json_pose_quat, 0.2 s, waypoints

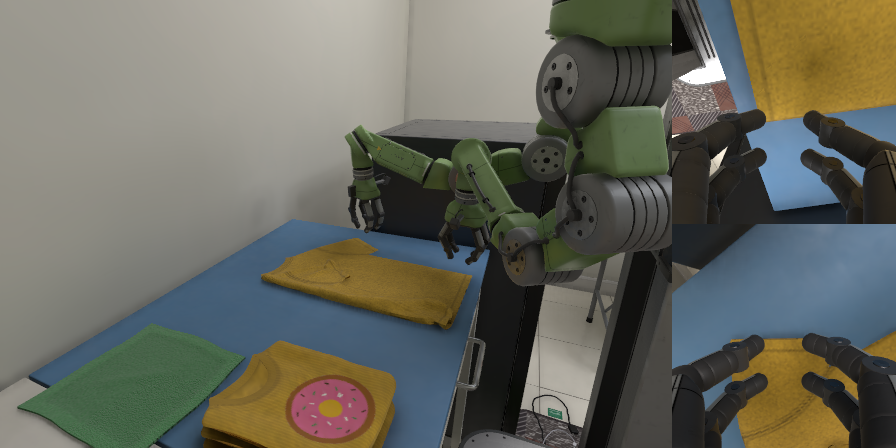R 578 -222 70, -6 -9 -99, -84 55 0, 30, tips 18 -23 146, 18 23 147, -18 23 146, -18 -23 146. L 285 -133 67, 1 -14 -99, 98 -20 3, 29, tips 18 23 147, 18 -23 146, -18 -23 146, -18 23 147. Base. Camera 182 823 488, 40 -85 -35, -90 -43 -1
{"right": {"position": [0.578, -0.222, 0.070], "rotation": [0.046, 0.474, -0.879, 0.024], "gripper": 0.030, "thumb": [0.018, -0.023, 0.146], "index": [0.018, 0.023, 0.147], "middle": [-0.018, 0.023, 0.146], "ring": [-0.018, -0.023, 0.146]}, "left": {"position": [0.285, -0.133, 0.067], "rotation": [0.056, 0.774, 0.630, -0.042], "gripper": 0.029, "thumb": [0.018, 0.023, 0.147], "index": [0.018, -0.023, 0.146], "middle": [-0.018, -0.023, 0.146], "ring": [-0.018, 0.023, 0.147]}, "base": [0.000, 0.000, 0.000]}

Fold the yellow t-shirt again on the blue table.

{"right": {"position": [0.585, -0.233, 0.060], "rotation": [0.055, 0.469, -0.881, 0.032]}, "left": {"position": [0.286, -0.144, 0.060], "rotation": [0.082, 0.739, 0.665, -0.075], "thumb": [0.018, 0.022, 0.147], "index": [0.018, -0.022, 0.146], "middle": [-0.018, -0.022, 0.146], "ring": [-0.018, 0.022, 0.146]}}
